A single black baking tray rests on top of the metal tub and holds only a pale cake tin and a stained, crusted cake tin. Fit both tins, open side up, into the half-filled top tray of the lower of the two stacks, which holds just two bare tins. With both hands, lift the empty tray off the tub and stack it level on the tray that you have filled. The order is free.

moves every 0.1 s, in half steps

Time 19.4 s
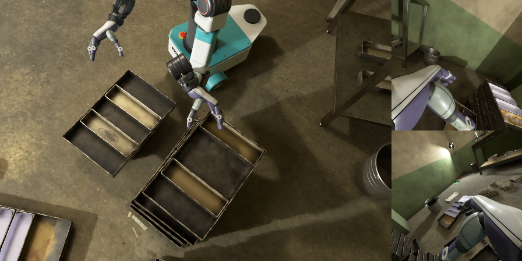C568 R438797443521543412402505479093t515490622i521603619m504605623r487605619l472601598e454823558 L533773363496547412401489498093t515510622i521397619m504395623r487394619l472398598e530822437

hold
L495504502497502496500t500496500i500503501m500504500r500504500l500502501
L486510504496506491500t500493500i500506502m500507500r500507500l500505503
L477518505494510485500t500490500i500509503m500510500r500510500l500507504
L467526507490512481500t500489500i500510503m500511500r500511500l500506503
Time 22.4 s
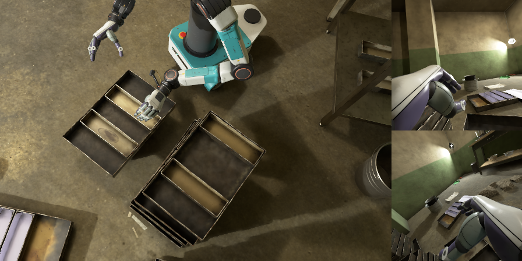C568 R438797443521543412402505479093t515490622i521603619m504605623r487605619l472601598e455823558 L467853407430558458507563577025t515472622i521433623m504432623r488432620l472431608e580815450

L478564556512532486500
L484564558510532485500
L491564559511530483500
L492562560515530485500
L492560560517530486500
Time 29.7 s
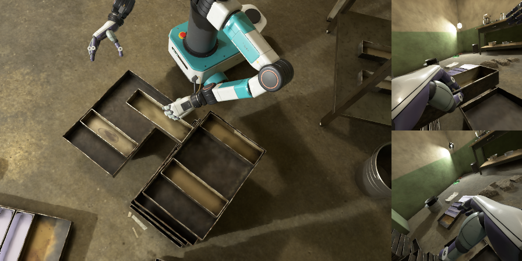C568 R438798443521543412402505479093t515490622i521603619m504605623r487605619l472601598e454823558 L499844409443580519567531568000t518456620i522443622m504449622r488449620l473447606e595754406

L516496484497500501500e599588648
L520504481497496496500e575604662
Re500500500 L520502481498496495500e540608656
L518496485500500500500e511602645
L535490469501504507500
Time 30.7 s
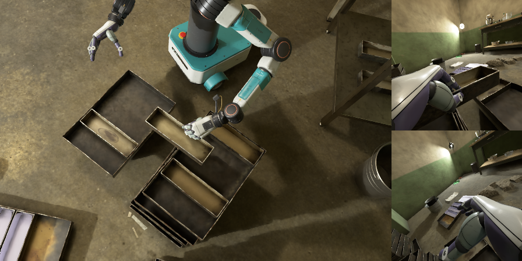C568 R438798443521543412402505479093t515490622i521603619m504605623r487605619l472601598e454823558 L523844386443580518567533567000t518456620i522443622m504449622r488449620l473447606e609789456

L572498428
L572498428t498470482i498522491m500514492
L572502428
L572506428
L566508434e477508451
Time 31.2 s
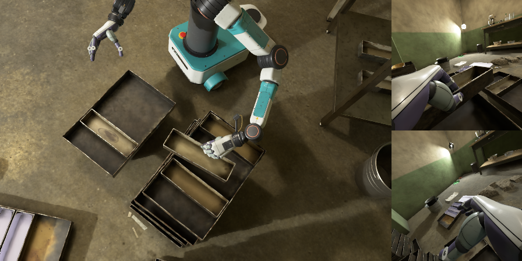C568 R438797443521543412402505479093t515490622i521603619m504605623r487605619l472601598e454823558 L543845365442580518567533566000t517456620i518442622m505449622r488449620l473447606e605791445

L556510444
L541510459
L528508474497500501500t497471481i502524490
L514504487
hold
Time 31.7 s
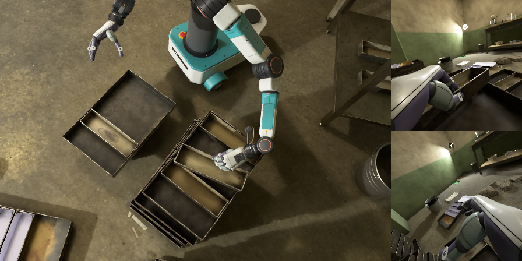C568 R438797443521543412402505479093t515490622i521603619m504605623r487605619l472601598e454823558 L554847355442580517567534566000t518456620i520442622m505450622r488449620l473447606e600792436

L500496500
hold
L502498501500502500500
L502506501496512503500
L503512499494522503500
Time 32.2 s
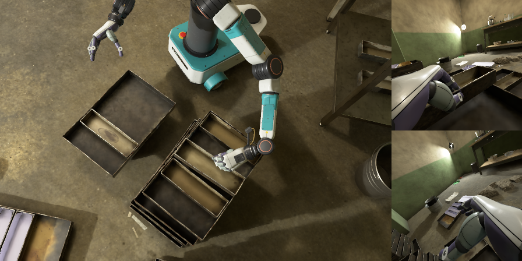C568 R438797443521543412402505479093t515490622i521603619m504605623r487605619l472601598e454823558 L554848355442580519569535563000t517456620i520442622m505449622r488449620l473447606e599792434

L503518499494522503500
L503524499494516503500
L502532501496508503500
L499532497t496471482i499522491
L494530490
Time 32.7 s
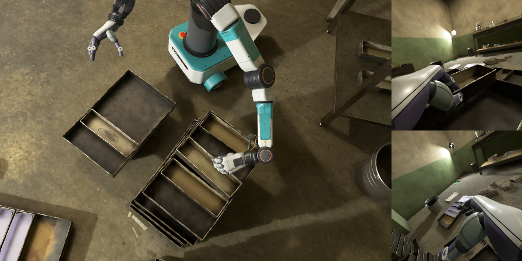C568 R438797443521543412402505479093t515490622i521603619m504605623r487605619l472601598e454823558 L554856355443579523575539553000t517456620i521443622m505448623r488449620l473447606e590794425

L486528483
L481522476
L480518473
L485516478
L487514486
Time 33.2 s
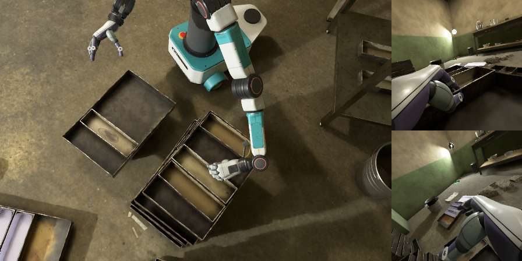C568 R438797443521543412402505479093t515490622i521603619m504605623r487605619l472601598e454823558 L550863349443579523575539553000t517456620i522442622m505449622r488449620l473447606e577795413

L493508492
L496504498e463486468
Le478490481
hold
L500500500498502499500
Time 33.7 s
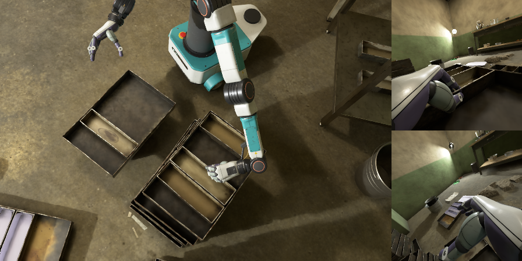C568 R438797443521543412402505479093t515490622i521603619m504605623r487605619l472601598e455823558 L549864348443579523575539553000t517456620i522442622m505449622r488449620l473447606e569792407

hold
hold
L501498498504496497500e530516528
L502496501508492498500e556524551
L499494506
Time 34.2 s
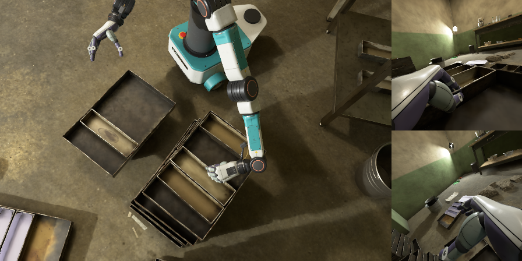C568 R438797443521543412402505479093t515490622i521603619m504605623r487605619l472601598e454823558 L549864348444580524575536556000t517456620i522442622m505449622r488449620l473447606e575795412

hold
L500496500
L500498500500500500500
hold
Lt495471482
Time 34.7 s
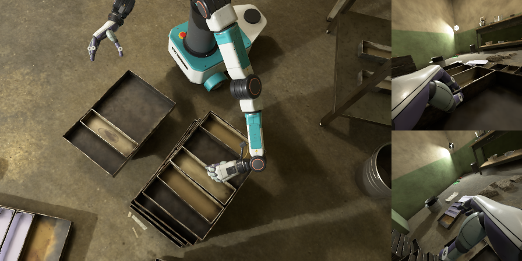C568 R438797443521543412402505479093t515490622i521603619m504605623r487605619l472601598e454823558 L549864349444579524574535557000t517456620i522442622m505449622r488449620l473447606e577795414

Lt498478488i498517494m500511494l500501500
L499496497t498492496i499506498m500504498l500500501
L497496496t500501500i501500500m500499500
Li502499500r500499500l500499500
Lt499500500m500499500r500498500l500499500
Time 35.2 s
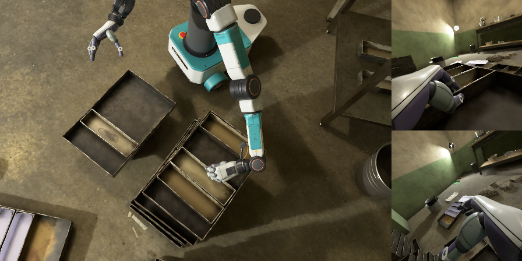C568 R438797443521543412402505479093t515490622i521603619m504605623r487605619l472601598e454823558 L548864348444579524574535557000t518459621i522440622m505448623r488449620l473447607e576795413

Lt500499499i500499500m500499500l500499500
Lt500501499i500497501m500497500r500496500l499496500
Lt499506500i500494501m500492500r500493500l499493501
Lt498508501i500496501m500492500r500495499l499492501
Lt498506501i499499500r500493500l500493501
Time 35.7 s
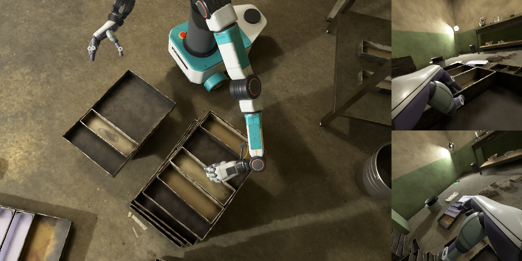C568 R438797443521543412402505479093t515490622i521603619m504605623r487605619l472601598e454823558 L548864348444579524574536557011t517464621i522435623m505441623r488443620l472441608e576795413

Li499502500m499497500r500495500
L500496500
L500480500t499500501i500502500l500497500
L500460500
L492438502499500502500
